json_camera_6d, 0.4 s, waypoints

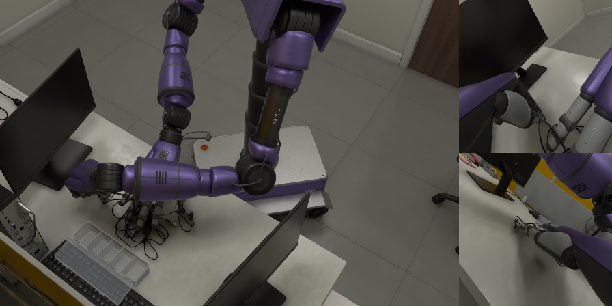R -251 193 1874, -11 81 57, -29 52 -80, 85, tips 120 154 151, 60 256 162, 10 275 171, -40 259 163, -86 217 143. L -480 156 1798, -6 60 80, 74 56 -37, 0, tips 28 -66 220, 29 -87 219, 11 -79 109, -18 -76 98, -39 -73 89. Camera 2286, 2 -63 -78
{"right": {"position": [-0.251, 0.193, 1.874], "rotation": [0.952, 0.251, -0.177, -0.288, 0.524, -0.801], "gripper": 0.085, "thumb": [0.120, 0.154, 0.151], "index": [0.060, 0.256, 0.162], "middle": [0.010, 0.275, 0.171], "ring": [-0.040, 0.259, 0.163], "little": [-0.086, 0.217, 0.143]}, "left": {"position": [-0.480, 0.156, 1.798], "rotation": [0.668, -0.571, 0.477, 0.742, 0.560, -0.368], "gripper": 0.000, "thumb": [0.028, -0.066, 0.220], "index": [0.029, -0.087, 0.219], "middle": [0.011, -0.079, 0.109], "ring": [-0.018, -0.076, 0.098], "little": [-0.039, -0.073, 0.089]}}

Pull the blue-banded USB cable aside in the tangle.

{"right": {"position": [-0.251, 0.192, 1.874], "rotation": [0.952, 0.252, -0.174, -0.284, 0.521, -0.805], "gripper": 0.085, "thumb": [0.121, 0.154, 0.152], "index": [0.060, 0.256, 0.162], "middle": [0.010, 0.275, 0.171], "ring": [-0.040, 0.259, 0.164], "little": [-0.086, 0.217, 0.143]}, "left": {"position": [-0.480, 0.159, 1.803], "rotation": [0.668, -0.571, 0.477, 0.742, 0.561, -0.367], "gripper": 0.003, "thumb": [0.026, -0.056, 0.218], "index": [0.027, -0.106, 0.220], "middle": [0.011, -0.076, 0.126], "ring": [-0.018, -0.071, 0.113], "little": [-0.037, -0.068, 0.099]}}
